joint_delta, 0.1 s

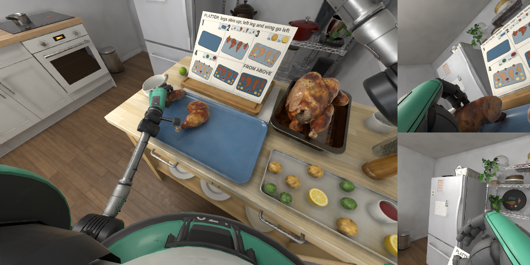R joints 91 17 -61 62 55 -35 51, 723 34 430, 44 65 -62, 83 -3 55, 22, tips 15 28 125, 24 65 125, 6 65 125, -10 40 66, -22 39 59. L joints 3 7 -2 98 -32 -6 47, 604 227 63, 83 -7 -55, -55 -13 -83, 38, tips 16 -13 125, 24 -69 125, 5 -64 124, -10 -43 56, -22 -42 51. Torso joints 331. Base. Head 9 50. Camera 96 12 479, 59 10 -80, 15 -99 -1

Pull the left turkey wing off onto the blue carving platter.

R500500500501500500500501t500500500r500500501l500500501 L500500500501500500500502t500499500i500497500m500497500r500500500l501500500 B500500500
